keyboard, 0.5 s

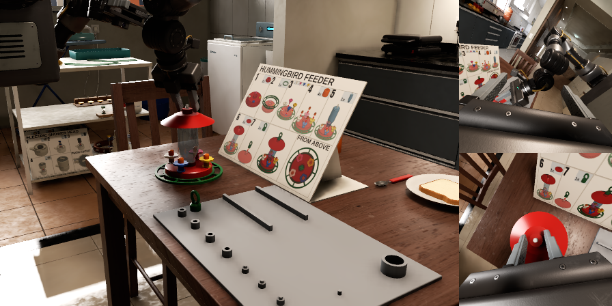R -107 233 1109, 18 86 48, 93 1 -36, 34. L -210 10 1160, 70 7 -71, -64 -36 -67, 110. Base. Camera 422, 0 31 95, 100 0 0

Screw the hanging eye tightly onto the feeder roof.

R> d1 r25 s3 k1 q1 z2
